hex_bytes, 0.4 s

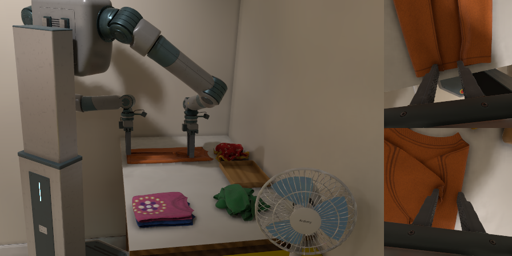R 33 728 1763, 4 98 -17, 21 -17 -96, 40. L -289 733 1767, 4 99 -17, 21 -17 -96, 40. Base. Camera 1539, 2 32 95, 100 -5 0

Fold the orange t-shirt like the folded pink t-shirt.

7FF8FF827800800800B0E8058CF81E8097F37FDAFC800800800
